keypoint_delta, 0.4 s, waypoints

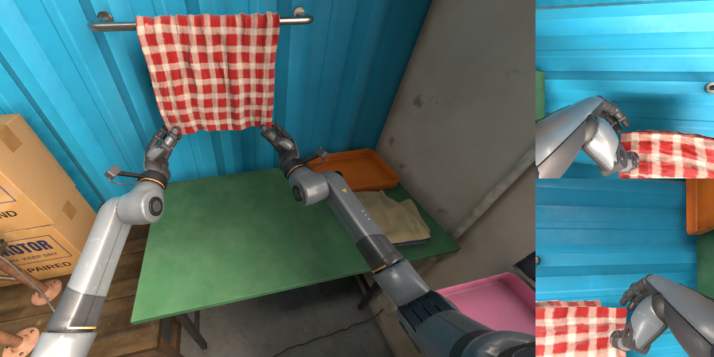R 0 332 588, -73 -52 44, 26 38 89, 45, tips 17 16 123, 26 77 125, 6 77 125, -15 78 121. L -261 316 541, 49 -52 70, 61 -38 -70, 45, tips 17 -16 123, 26 -77 124, 6 -77 125, -15 -77 121. Base. Head -12 42. Camera 599, 0 67 74, 100 0 0

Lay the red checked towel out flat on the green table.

R495495504499499497501502504t500499500i500500500r500499500 L504495506500500500500500500t500500500i500500500m500500500r500500500
